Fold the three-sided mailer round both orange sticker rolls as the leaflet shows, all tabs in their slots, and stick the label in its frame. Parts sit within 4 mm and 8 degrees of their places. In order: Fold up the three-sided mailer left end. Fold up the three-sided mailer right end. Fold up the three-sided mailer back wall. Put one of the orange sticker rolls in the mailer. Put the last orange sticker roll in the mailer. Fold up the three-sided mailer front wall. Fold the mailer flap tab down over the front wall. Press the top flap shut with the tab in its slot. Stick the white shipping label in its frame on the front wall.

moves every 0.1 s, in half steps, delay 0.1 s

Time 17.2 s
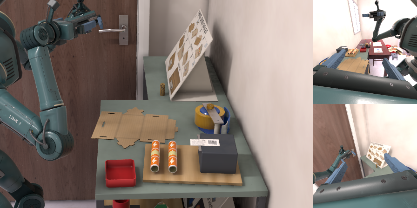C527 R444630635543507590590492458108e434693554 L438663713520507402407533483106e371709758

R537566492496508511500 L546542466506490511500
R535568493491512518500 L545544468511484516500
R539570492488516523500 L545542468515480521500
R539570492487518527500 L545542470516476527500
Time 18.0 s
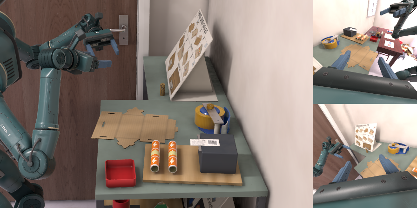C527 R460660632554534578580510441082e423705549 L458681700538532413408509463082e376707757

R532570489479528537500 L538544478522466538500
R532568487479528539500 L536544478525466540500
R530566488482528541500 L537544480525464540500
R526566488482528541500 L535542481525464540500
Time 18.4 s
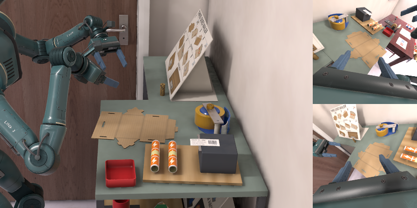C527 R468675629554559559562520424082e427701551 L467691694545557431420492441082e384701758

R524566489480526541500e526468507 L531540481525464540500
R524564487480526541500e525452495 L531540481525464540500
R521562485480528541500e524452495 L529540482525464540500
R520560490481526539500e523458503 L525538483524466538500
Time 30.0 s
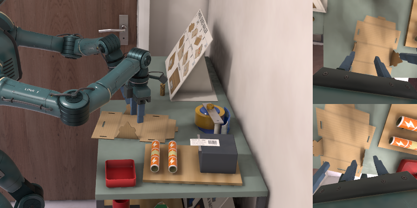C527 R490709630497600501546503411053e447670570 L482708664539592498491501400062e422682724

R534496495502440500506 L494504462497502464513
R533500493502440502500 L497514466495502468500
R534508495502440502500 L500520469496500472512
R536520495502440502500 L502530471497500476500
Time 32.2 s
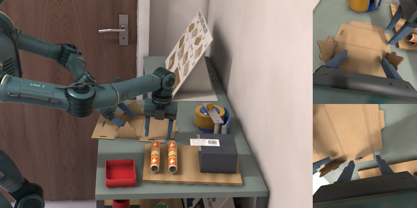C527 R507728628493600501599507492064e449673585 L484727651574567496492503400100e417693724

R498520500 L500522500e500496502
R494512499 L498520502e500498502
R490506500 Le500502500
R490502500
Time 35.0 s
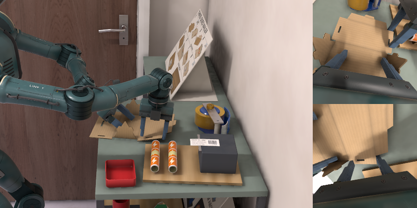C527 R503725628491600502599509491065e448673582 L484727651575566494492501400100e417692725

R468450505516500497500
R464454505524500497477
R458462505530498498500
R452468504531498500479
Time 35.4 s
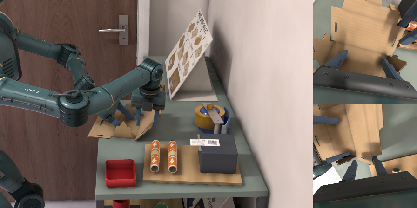C527 R497715629495599515599506492042e447671570 L484727651575566494492501400100e418692725

R452476504529500500500
R456484503524500499491
R458494505515500501500
R462502504
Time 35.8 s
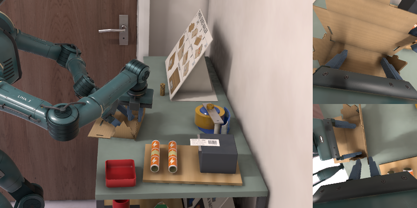C527 R487710629496594534600506493023e441675557 L484727651575566494492501400100e417692725

R472508504
R480510502
R488508500
R494504501
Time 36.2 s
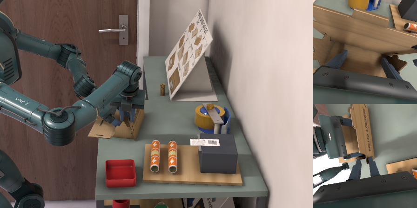C527 R481711630496594535600507493023e439677553 L484727651575566494492501400100e417692725

hold
hold
hold
R492504502
R484506501
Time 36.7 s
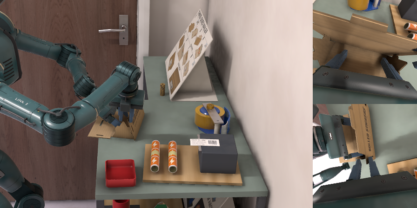C527 R481711630496594534600507493023e439677552 L484727651575566494492501400100e417692725

R482508502
R482510504
R484510503
R488508502 L499516504
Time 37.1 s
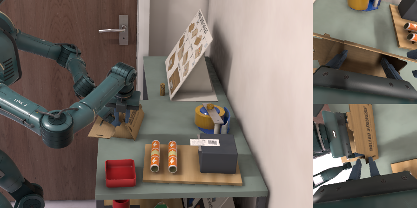C527 R477713630496594534600507493023e438678551 L484727651575566494492501400100e417692725

R500500502 L499504504
R513486493500498502500 L493488506505500503500
R519468463500498498500 L465476509
R516458431497500496504 L436470515502500502494
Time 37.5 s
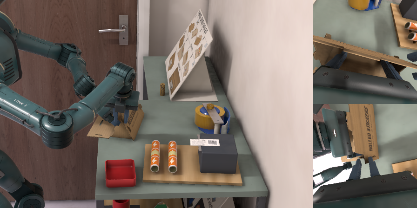C527 R477712630495594534600507494022e438677551 L483727651574567495492502400100e418691725

R521464424492500491500 L434476536501500504500
R534476436487500484510 L452482557499502506487
R548488447479500480500 L478486580500502510500
R557494451475500477506 L493488593500502512490e462470583
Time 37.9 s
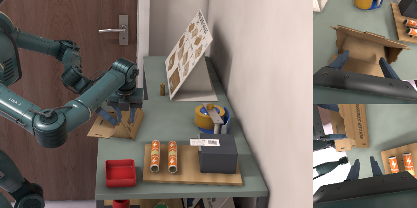C527 R482705616502596530600500494032e435673544 L471721658573568495491502400085e414690734

R561496457474500473500 L498488600500502512500e454466585
R561498457476500470506 L499490602500502512490e447468580
R556502456476500472500 L499490602500502512500e444468573
R549506451479502478500 L500490598500502512489e444466565
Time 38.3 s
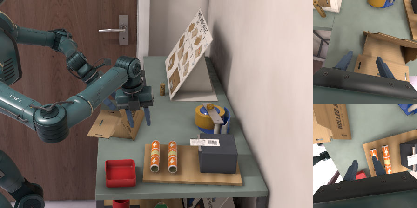C527 R495703606521597512598479496044e436669545 L469719679566575494489501401066e404684752

R533522444484502483500 L500490600500502512500
R517534441490500490500 L499490592500502512500
R506528460495500495500 L500492557
R501510485 L500498520
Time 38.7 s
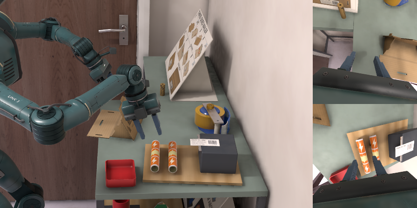C527 R503708594533594500594467498044e433670541 L469717700559580492487500401055e391677765

hold
hold
hold
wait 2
R504524497
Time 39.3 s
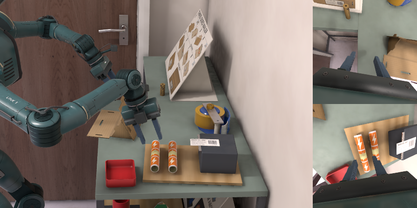C527 R503709593534594500594466498044e432670540 L468716703558581492487500401055e389677766

R505546497
R507552494
R507544496
R508536498
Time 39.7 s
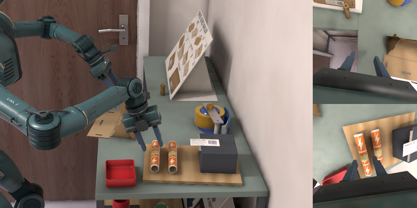C527 R504716592534594499594466498044e432673540 L469716703558581492487500401055e389677766

R506528501
R506518501
R504510499
hold
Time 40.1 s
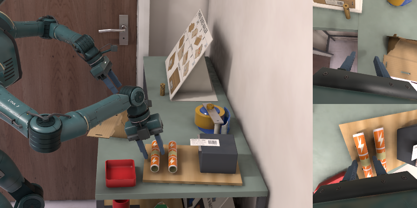C527 R506723592534594499594466498044e432675541 L468716703558581492487500401055e389677766

hold
R500500500500500500474
hold
hold
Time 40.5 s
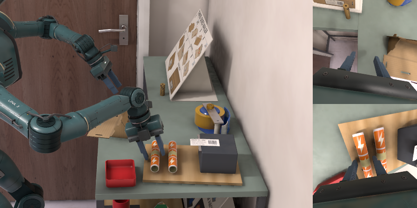C527 R506723592534594499594466498041e432675541 L468716703558581492487500401055e389677766

hold
hold
hold
R498496500500500500494
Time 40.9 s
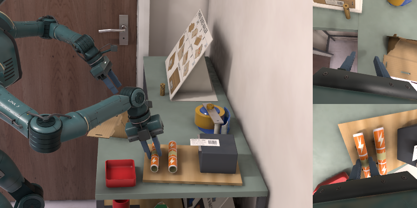C527 R506723592534594499594466498022e432675541 L468716703558581492487500401055e389677766

R496468501
R492438502
R485428505500502498500
R475436509
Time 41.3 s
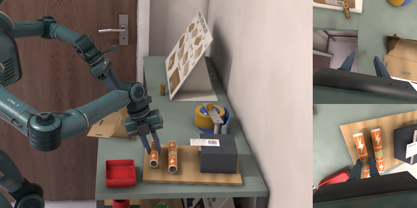C527 R505716592534594500594466498021e432673540 L469716703558581492487500401055e389677766

R457454521499502496500
R441470533498504492500
R427482540498506490500
R417492544500506490500
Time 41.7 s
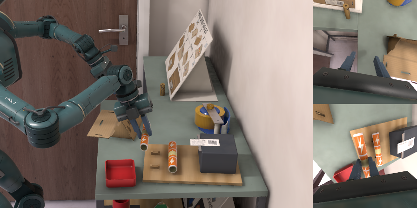C527 R496706596538592498592462496021e431670538 L469716703558581492487500401055e389677766

R412498547500506490500
R412498547500506490500
R412496549498506490500
R416498550498506490500
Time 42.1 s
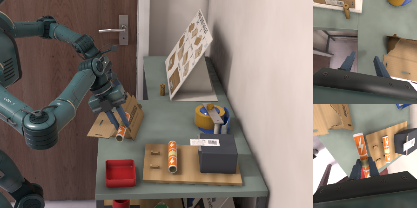C527 R475704607547588496588453492021e431671539 L468716703558581492487500401055e389677766

R429500553500506490500e534502546
R443504561500506492500e543490561
R463508569499504496500e549474571
R482512579500502498500e550464584
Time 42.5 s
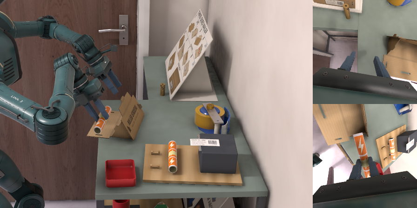C527 R462704617553585493584447488021e437671547 L468716703559581492487500401055e389676766

R504516587e545456589
R517520591500500500500e537450592
R525528591e529466592
R528534588e520494586
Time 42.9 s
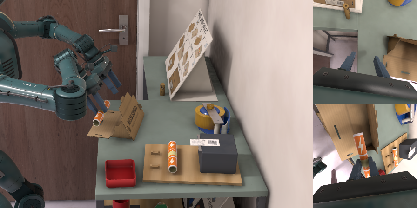C527 R461707636554584492583446488021e446662566 L469716703558581493487500401055e389677766

R531544583
R531548573
R521534545
hold
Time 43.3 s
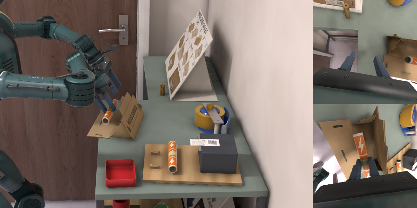C527 R467716653554584492583446488021e449663584 L468716703558581492487500401055e389677766

R500502502
hold
hold
hold
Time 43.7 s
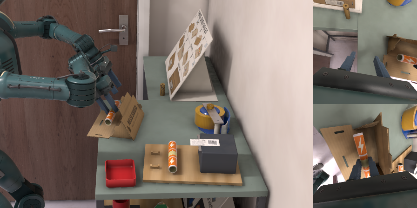C527 R468718655554584492583446488021e449664585 L468716703559581492487500401055e389677766

R510520500500502500500
R520540500
R522540499500502500500
R516528499
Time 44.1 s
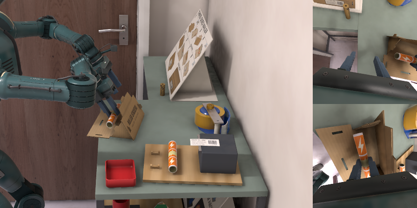C527 R470722656554584492583446487021e449666586 L468716703558581492487500401055e389677766

R510514500
R504508501500500500510
R500502500500500500507
hold
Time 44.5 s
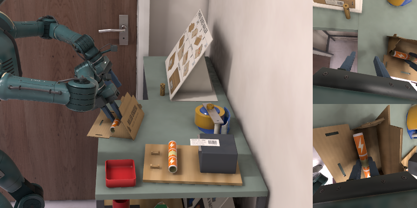C527 R473726656554584492583446487027e449668586 L468716703558581492487500401055e389677766

hold
R500500500500500500504
R498496500
R492488500
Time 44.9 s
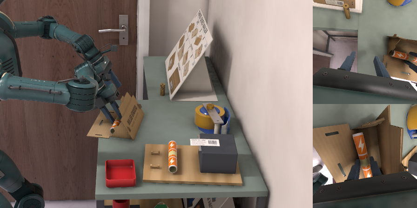C527 R473726656554584492583446487031e449668586 L468716703558581492487500401055e389677766

R481470496
R470452486500500500503
R468444464
R469446441500500500504 L498502492
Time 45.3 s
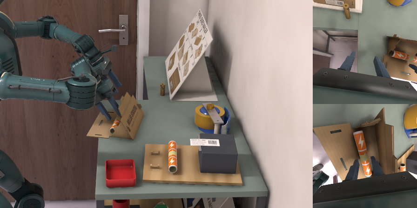C527 R469720654554584492583446487035e449665584 L468716703558581492487500401055e389677766

R472448426 L495508454
R473450418498502500504 L490514414500502500500
R479454417498500500500 L488518394500504500500
R490458420 L488520394e564522436
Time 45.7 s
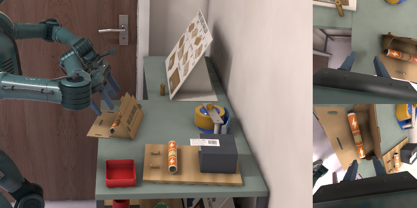C527 R463708639554584492583445487043e447659570 L468718694558581492487500401055e395679761

R507466427499498504500 L489518396500502500500e561518430
R525474432499496506500 L488518394
R545486440500496508500 L488518394500502500500
R562492444502494508500 L490516402
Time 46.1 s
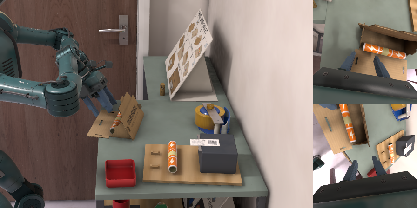C527 R464701623552585493584447489043e441656552 L466722671558581491485500401055e409684746

R577498449502492508500 L494510440500502500500
R584502452500492510500 L498504480
R586504454500492510500
R588504453500492510500 L500500502
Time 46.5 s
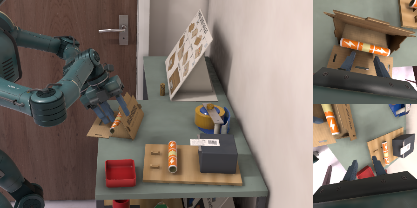C527 R480700612546589496588454493043e435656542 L465724657558581491484500401055e415687735

R588504451502490510500
R586504454502490508500
R586506454500492508500
R583514456500492508500
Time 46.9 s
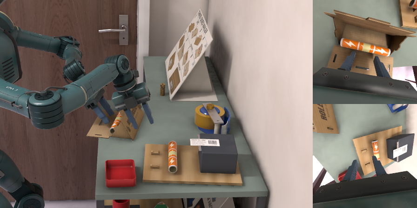C527 R499701602539592499592461499043e434658541 L465724657558581491484500401055e415688735

R573532460501494506500
R561546467e512514520
R535534483e509508514
R511514496e503500505
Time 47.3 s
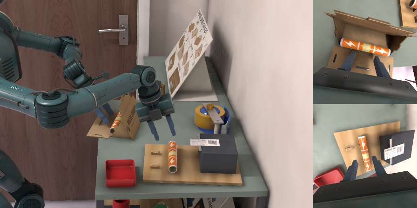C527 R515707593534594501594466502043e437660546 L465724657558581491484500401055e415687735

hold
hold
hold
R502516500 L505510497
